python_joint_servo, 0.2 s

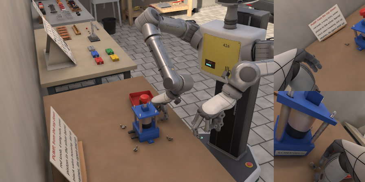R joints 115 22 -115 91 -85 80 -36, 560 -23 9, 0 0 -100, 50 -86 0, 11, tips 16 31 122, 18 71 123, 7 47 80, -11 44 71. L joints 105 85 -99 117 86 -47 38, 651 308 183, 0 0 -100, -94 35 0, 64, tips 12 -11 134, 25 -91 135, 7 -91 135, -11 -44 71. Torso joints 616. Camera 1304 718 785, -55 -66 -51, -75 66 -5
right.servo_j([2.009, 0.387, -2.014, 1.593, -1.482, 1.399, -0.631])
right.gripper.move(0.011)
right.move_thumb(0.016, 0.031, 0.122)
right.move_index(0.018, 0.071, 0.123)
right.move_middle(0.007, 0.047, 0.080)
right.move_ring(-0.011, 0.044, 0.071)
left.servo_j([1.834, 1.478, -1.732, 2.040, 1.501, -0.819, 0.671])
left.gripper.move(0.064)
left.move_thumb(0.012, -0.011, 0.134)
left.move_index(0.025, -0.091, 0.135)
left.move_middle(0.007, -0.091, 0.135)
left.move_ring(-0.011, -0.044, 0.071)
torso.move(0.616)

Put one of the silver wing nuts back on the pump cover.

right.gripper.move(0.006)
right.move_thumb(0.017, 0.035, 0.122)
right.move_index(0.019, 0.067, 0.123)
